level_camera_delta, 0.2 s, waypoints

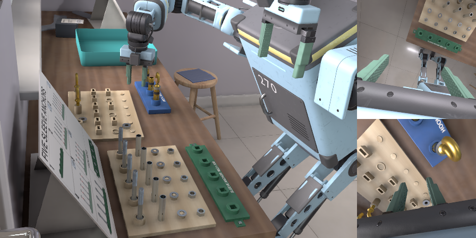R -97 567 1314, 0 100 1, 99 0 -16, 41. L 235 270 795, 0 100 0, -41 0 91, 110. Base. Camera 689, 4 47 88, 100 -9 0

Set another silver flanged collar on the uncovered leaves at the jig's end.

R492510433500478500500 L500500500 B500500500
